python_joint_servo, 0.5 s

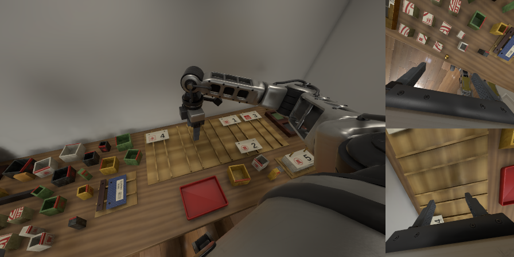R joints 61 51 -64 104 -107 97 -28, 436 -239 94, 0 0 -100, -97 23 0, 71. L joints 89 85 -89 134 90 -90 49, 300 312 154, 0 0 -100, 0 -100 0, 110. Torso joints 410. Base. Head -31 45. Camera 110 -42 485, 60 -36 -71, -52 -86 0
right.servo_j([1.070, 0.883, -1.121, 1.818, -1.860, 1.694, -0.490])
right.gripper.move(0.071)
left.servo_j([1.556, 1.483, -1.559, 2.341, 1.567, -1.570, 0.860])
left.gripper.move(0.110)
torso.move(0.410)
base.move(0.000, 0.000, 0.000)
head.move(-0.542, 0.787)

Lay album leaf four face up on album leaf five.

right.servo_j([1.201, 0.469, -1.186, 1.346, -1.940, 1.696, -0.538])
